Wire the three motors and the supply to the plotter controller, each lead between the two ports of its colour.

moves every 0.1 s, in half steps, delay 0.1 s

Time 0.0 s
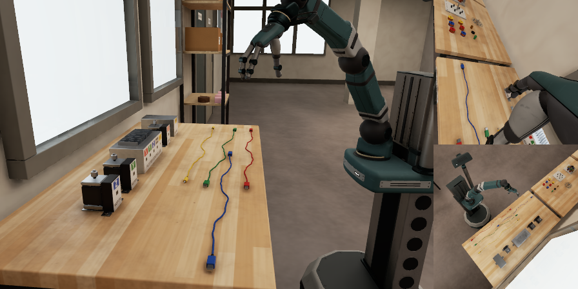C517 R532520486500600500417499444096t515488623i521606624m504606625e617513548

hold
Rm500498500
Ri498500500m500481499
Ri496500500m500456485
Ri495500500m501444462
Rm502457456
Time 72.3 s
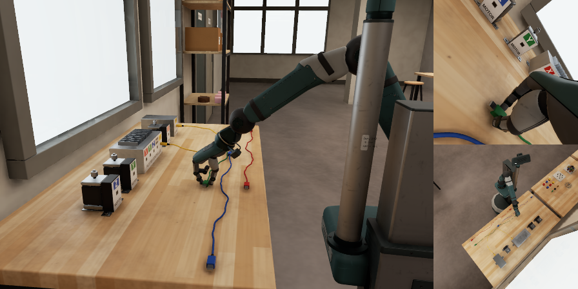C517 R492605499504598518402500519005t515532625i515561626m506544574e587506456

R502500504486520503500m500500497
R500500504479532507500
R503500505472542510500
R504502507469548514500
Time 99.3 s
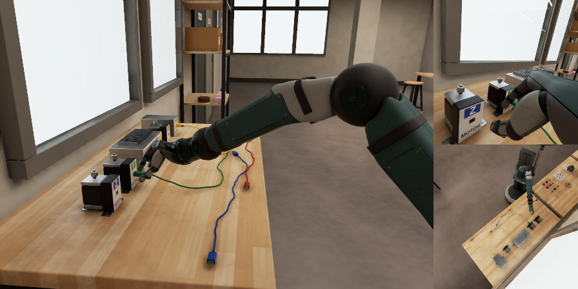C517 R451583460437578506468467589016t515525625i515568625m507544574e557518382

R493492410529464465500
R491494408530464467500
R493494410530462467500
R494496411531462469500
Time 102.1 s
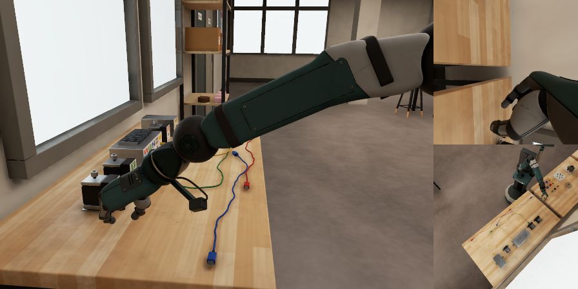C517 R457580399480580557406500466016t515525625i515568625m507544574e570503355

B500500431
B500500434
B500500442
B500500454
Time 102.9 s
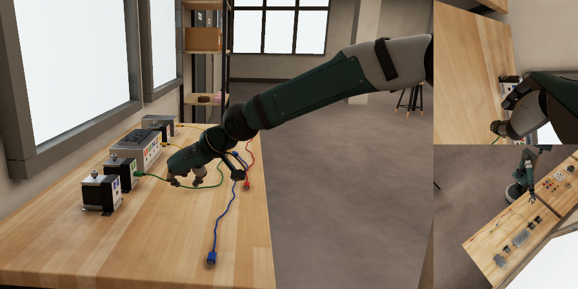C517 R482580438496580560400500494016t515525625i515568625m507544574e579503364

R499500502 B520500501
B529500501
B537500500
B544500500
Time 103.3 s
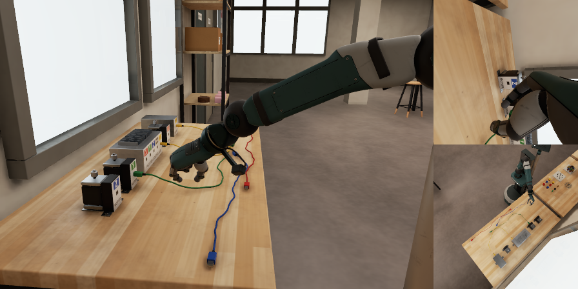C517 R483580447496580560400500493016t515525625i515568625m507544574e580503371

B550500500
B556500500
B562500499
B566500499
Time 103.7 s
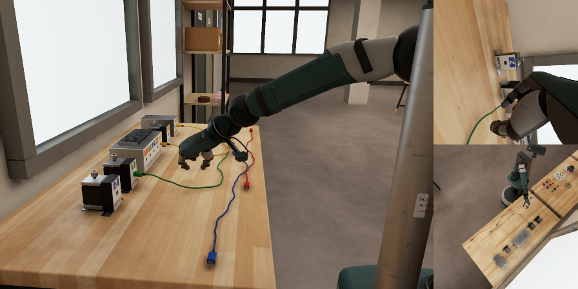C517 R486580469496580560400500494016t515525625i515568625m507544574e583503392

B568500499
B570500499
B570500499
B570500500
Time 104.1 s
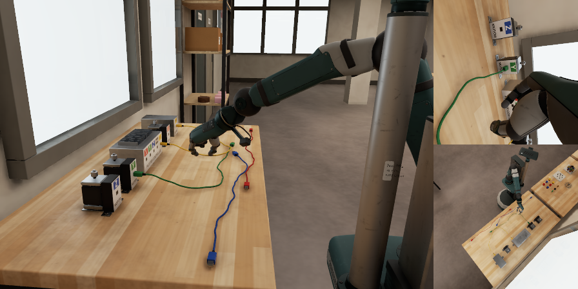C517 R491580499496580560400500494016t515525625i515568625m507544574e588503421

B568500500
B565500500
B561500499
B556500499
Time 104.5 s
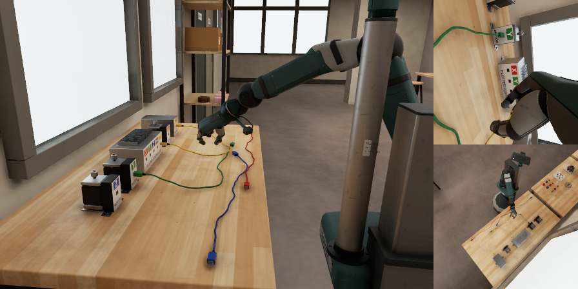C517 R496580528496580560400500494016t515525625i515568625m507544574e592503451

B550500499
B543500500
B535500500
B527500500
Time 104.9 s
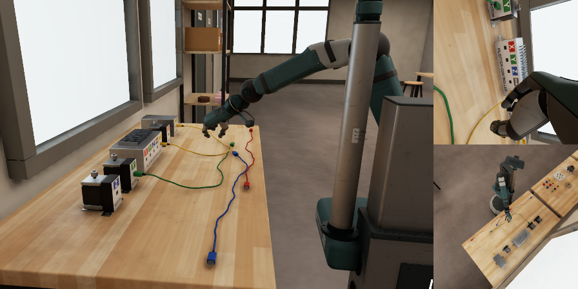C517 R499580548496580560400500494016t515525625i515568625m507544574e596503473

B519500500
B510500500
B503500497
R501498498 B500500489
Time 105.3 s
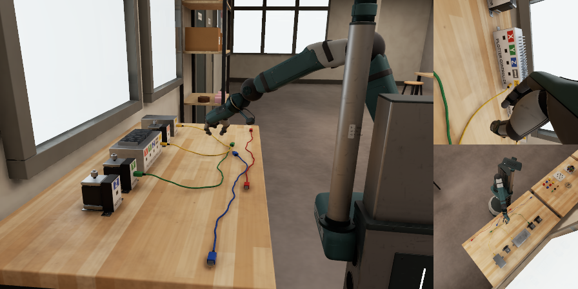C517 R500580556496580560400500494016t515525625i515568625m507544574e597503481

B500500477
R503500503 B500500464
B500500453
B500500444
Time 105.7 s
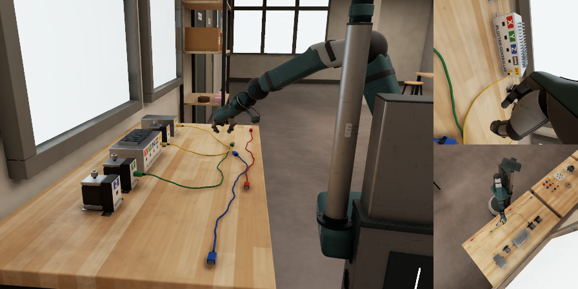C517 R509580565501580560400500502016t515525625i515568625m507543574e600503483

R502500500 B500500436
R502500502 B500500430
B500500425
B500500423
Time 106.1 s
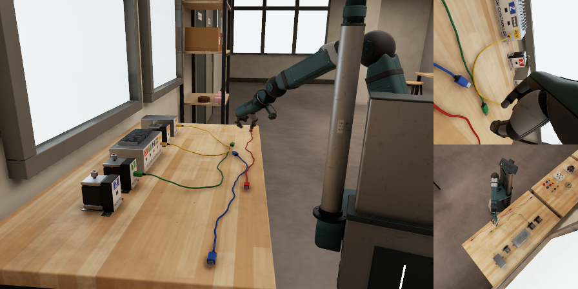C517 R535580585513580559402500522016t515525625i515568625m507544574e606503486

B500500422
B500500424
B500500427
B500500433
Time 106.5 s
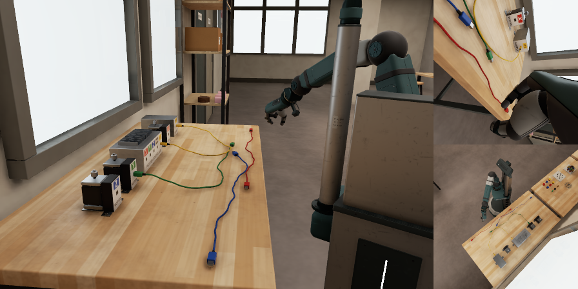C517 R569580601527580554410500544016t515525625i515568625m507544574e616503489

B500500441
B500500450
B500500460
R499500498 B500500472
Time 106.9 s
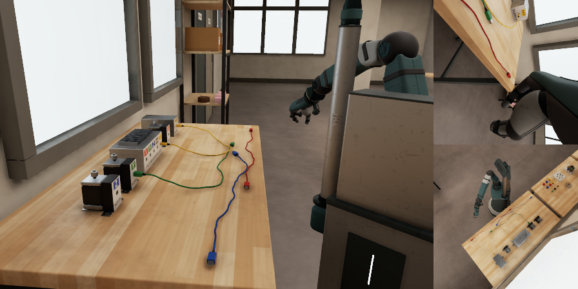C517 R595580608535580549419500558016t515525625i515568625m507544574e623503489

B500500484
R497498499
hold
hold
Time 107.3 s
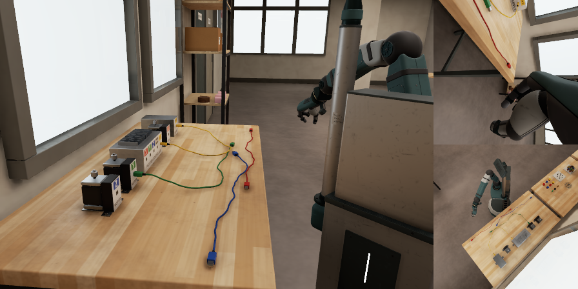C517 R602580609537580547421500562016t515525625i515568625m507544574e626503489

hold
E501500
E513500
E540500
E574500
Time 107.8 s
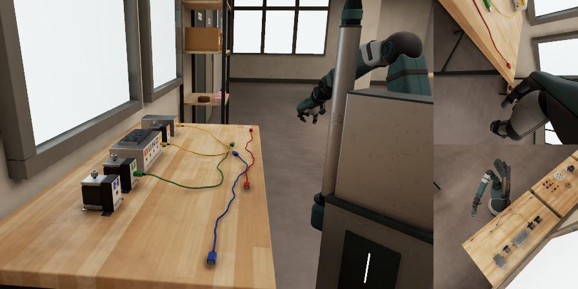C517 R602580609537580548421500562016t515525625i515568625m507544574e626503489

E606500
E627500
E633500
E623500
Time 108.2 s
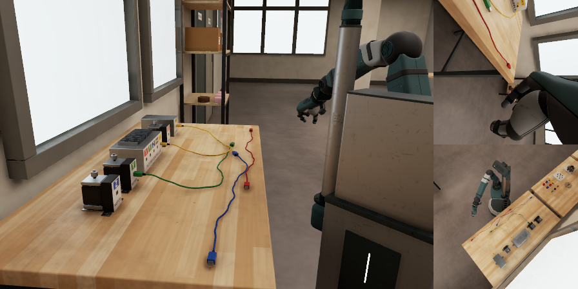C517 R602580609537580548421500562016t515525625i515568625m507544574e626503489

E599500
E564500
hold
hold
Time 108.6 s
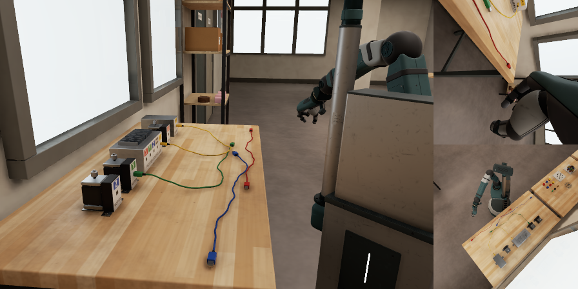C517 R602580609537580548421500562016t515525625i515568625m507544574e626503489

hold
hold
hold
hold
R469502498500494500500
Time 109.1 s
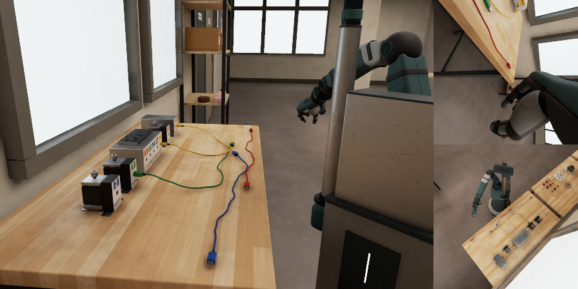C517 R602580609537580548421500562016t515525625i515568625m507543574e626503489

R435506497500488500500
R404510498499484502500
R385514496499482502500
R373514496499480502500
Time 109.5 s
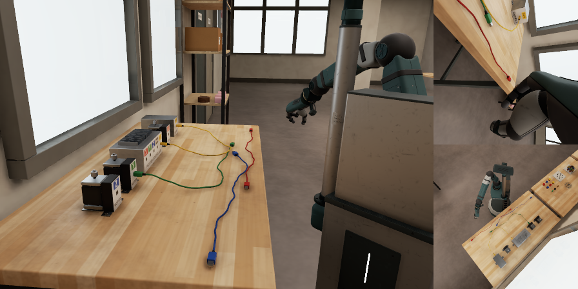C517 R586581608532580550416500554016t515525625i515568625m507544574e622504491

R369514496497480501500
R367514495497480501500
R365512494499480502500
R365512494499482502500
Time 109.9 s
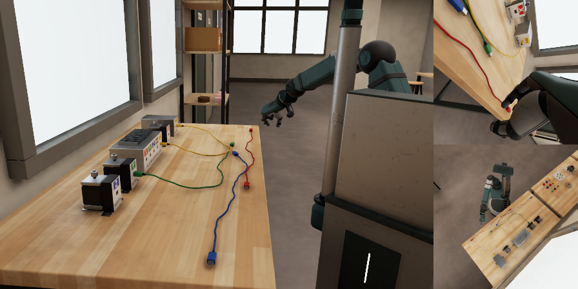C517 R559584608525581553409501541016t515525625i515568625m507544574e613509497

R367514495499482502500
R370514494499484502500
R374514494499484502500
R393524494499486502500
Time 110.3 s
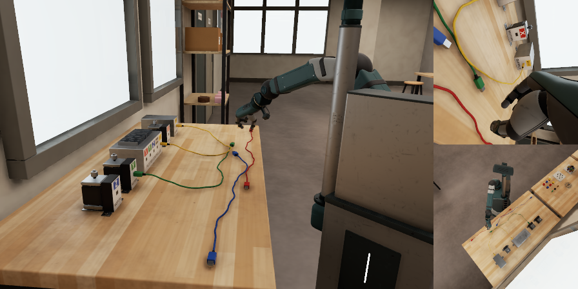C517 R531587608517582554404501529016t515525625i515568625m507544574e601518504

R420536495501490503500
R456542496
R485540498
R497526498500500500500
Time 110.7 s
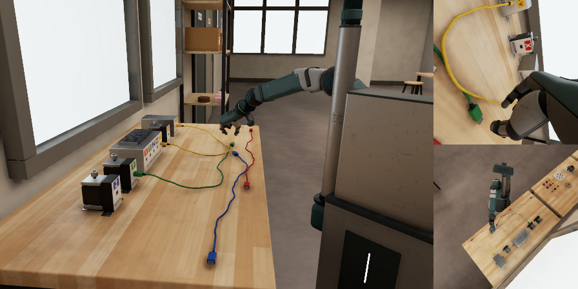C517 R516595607514582555403500524016t515525625i515568625m507544574e592527508

R499510497
hold
hold
hold
R500500500
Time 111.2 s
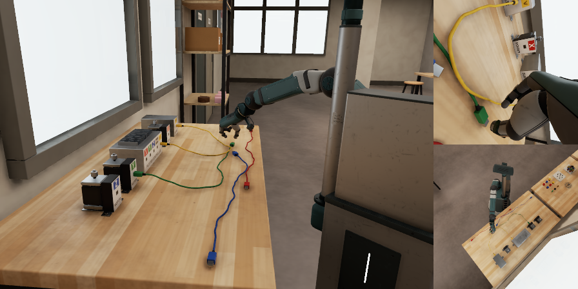C517 R516597607514582555403500524016t515525625i515568625m507544574e591528509

R505508496t500504500i500499500
R510526490497504501500t500506499i500497499m500500498
R513534489495504501500t500503500i500499500m499500500
R508534493t500504499i500497500m500500498
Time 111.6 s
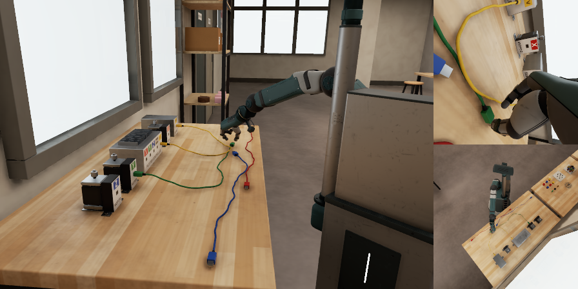C517 R518601606514583554403500525011t515529624i515567625m507544573e592527508

R504524498t500503500m500500501
Rt500504500i500497500m500500501
R500502500i500496500
Rt500503500
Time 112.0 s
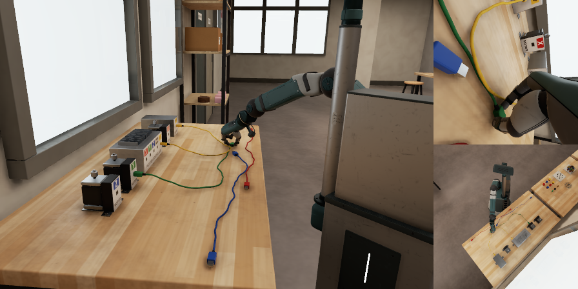C517 R518605605514584553403500526007t515532624i516564625m506543574e591528509

Rt500504500i500496500
Rt500500499i499500500
Rt500503499i500497499m500500499
Rm500500497
R501500498503498499500t500504499i500496499
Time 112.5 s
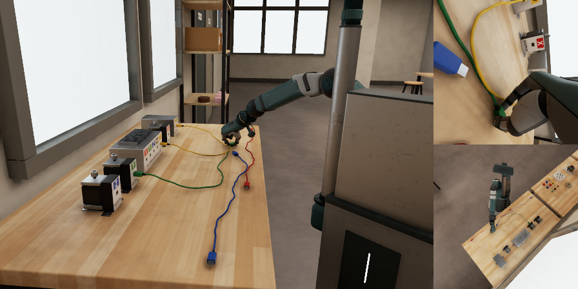C517 R518605605514584553403500526005t515533624i515563625m506543574e591528509

R501500498510492499500m500500497
R502502497521486496500m500500497
R500504496528482495500m500500497
R501506494534480494500
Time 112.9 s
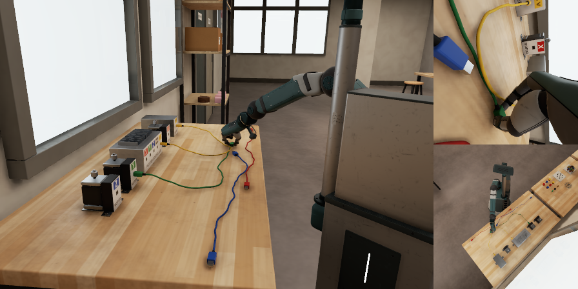C517 R518605605512579560402500520004t515534624i515562625m506544570e592527508

R501506494535480495500
R503506495534484497500
R502506497527488497500
R501504498517494498500
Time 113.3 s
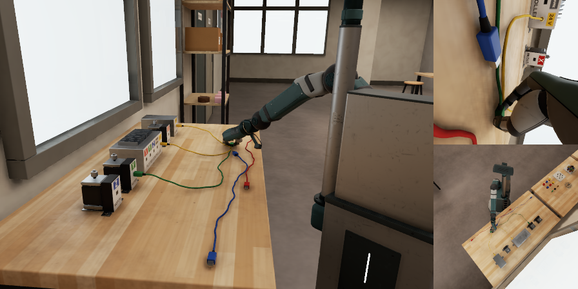C517 R518606605506563577400500508004t515534624i515562625m506544569e593524506

hold
hold
R500502500500500500500
hold
R500488500t501504499i501495499
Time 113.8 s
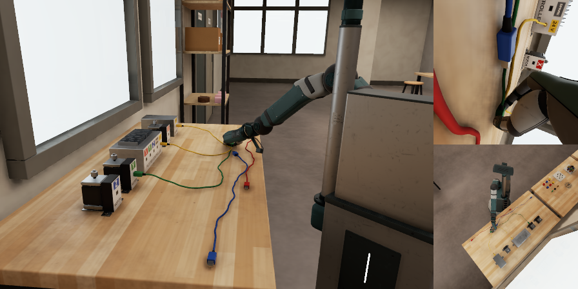C517 R518606605503554584400500504004t515534624i515562625m506544569e592525506

R500464500t501507498i501493498m500500498
R506442497t501505499i501494499
R515434490m500500497
R529434482500502500500m500501498
